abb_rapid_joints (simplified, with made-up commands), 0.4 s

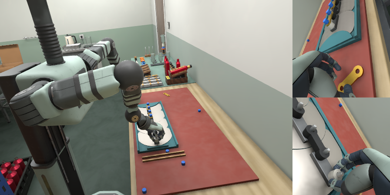R joints 104 -6 49 112 43 39 -4, 407 55 853, 1 1 -100, 91 42 2, 15, tips 13 25 104, 20 53 105, 5 52 105, -8 36 46. L joints 144 72 -55 80 -43 -38 -99, 251 560 829, 0 0 -100, -74 67 0, 21, tips 13 -16 91, 14 -63 92, 5 -37 63, -8 -34 56. Torso joints 770. Base. Camera 466 -693 1434, -10 90 -43, 99 6 -10
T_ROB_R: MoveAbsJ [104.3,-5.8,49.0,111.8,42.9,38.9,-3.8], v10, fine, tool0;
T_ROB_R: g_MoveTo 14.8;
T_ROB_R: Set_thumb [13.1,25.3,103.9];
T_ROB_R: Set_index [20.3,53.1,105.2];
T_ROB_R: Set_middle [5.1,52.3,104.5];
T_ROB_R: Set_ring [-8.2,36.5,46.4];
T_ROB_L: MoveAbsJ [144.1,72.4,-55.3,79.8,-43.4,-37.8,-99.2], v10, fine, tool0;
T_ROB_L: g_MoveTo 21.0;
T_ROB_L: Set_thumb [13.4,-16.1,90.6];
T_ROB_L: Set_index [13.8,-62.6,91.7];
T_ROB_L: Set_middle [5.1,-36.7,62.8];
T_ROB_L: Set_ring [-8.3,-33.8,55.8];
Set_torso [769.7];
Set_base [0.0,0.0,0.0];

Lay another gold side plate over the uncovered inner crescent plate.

T_ROB_R: g_MoveTo 16.6;
T_ROB_R: Set_thumb [13.1,24.3,103.9];
T_ROB_R: Set_index [20.3,54.1,105.2];
T_ROB_R: Set_middle [5.1,53.3,104.5];
T_ROB_R: Set_ring [-8.2,36.1,46.8];
T_ROB_L: MoveAbsJ [140.8,75.9,-49.1,77.7,-38.6,-37.8,-102.5], v80, fine, tool0;
T_ROB_L: g_MoveTo 12.0;
T_ROB_L: Set_thumb [14.3,-20.8,90.5];
T_ROB_L: Set_index [14.9,-54.1,91.8];
T_ROB_L: Set_middle [5.1,-36.7,63.1];
T_ROB_L: Set_ring [-8.6,-33.6,55.7];
Set_base [0.0,-0.1,0.0];
